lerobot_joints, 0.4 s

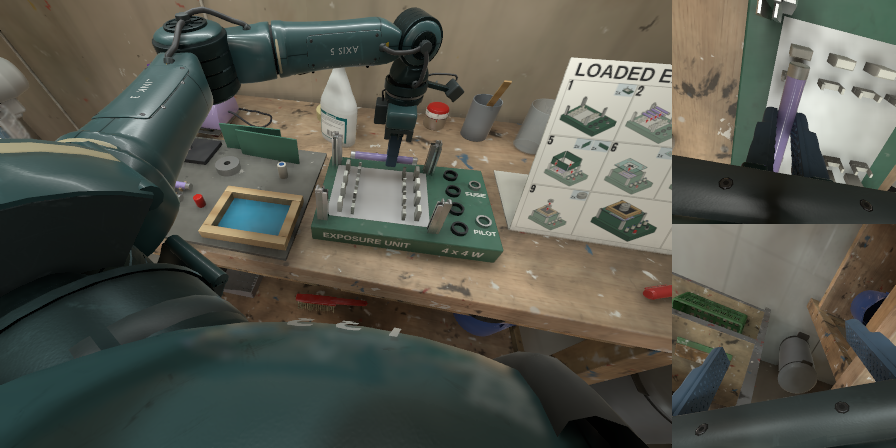R joints 100 92 -79 131 -77 106 -110, 290 -366 162, 1 -1 -100, 49 87 0, 110. L joints 93 40 -91 84 -88 92 -20, 530 222 91, 0 0 -100, -90 -44 0, 14. Torso joints 382. Base. Head 36 50. Camera 92 45 425, 52 38 -77, 59 -81 0
{"right_j1.pos": 100.3, "right_j2.pos": 91.7, "right_j3.pos": -79.0, "right_j4.pos": 131.1, "right_j5.pos": -76.6, "right_j6.pos": 106.1, "right_j7.pos": -109.8, "right_grip.pos": 100, "left_j1.pos": 93.4, "left_j2.pos": 40.2, "left_j3.pos": -91.1, "left_j4.pos": 83.9, "left_j5.pos": -87.7, "left_j6.pos": 91.6, "left_j7.pos": -20.0, "left_grip.pos": 13, "t1.pos": 381.5, "forward.pos": 0.0, "left.pos": 0.0, "turn_left.pos": 0.0, "pan.pos": 36.0, "tilt.pos": 50.1}

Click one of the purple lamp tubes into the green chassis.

{"right_j1.pos": 100.3, "right_j2.pos": 91.7, "right_j3.pos": -79.0, "right_j4.pos": 131.1, "right_j5.pos": -76.7, "right_j6.pos": 106.1, "right_j7.pos": -109.8, "right_grip.pos": 100, "left_j1.pos": 91.3, "left_j2.pos": 40.2, "left_j3.pos": -91.7, "left_j4.pos": 84.2, "left_j5.pos": -88.6, "left_j6.pos": 89.5, "left_j7.pos": -19.3, "left_grip.pos": 0, "t1.pos": 381.5, "forward.pos": -0.1, "left.pos": 0.1, "turn_left.pos": 0.0, "pan.pos": 35.8, "tilt.pos": 50.1}
